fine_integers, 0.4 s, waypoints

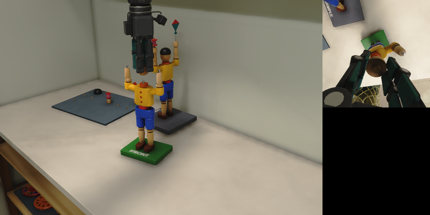R 656 -522 310, -1 0 -100, -67 -75 1, 35. Base. Camera -172 -1106 598, 78 49 -39, 52 -85 -3
65566,-52232,30986,29329,-11191,-125,3518,0,0,0

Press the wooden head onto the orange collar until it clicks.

65558,-52174,30225,29327,-11191,-124,2557,-7,17,0
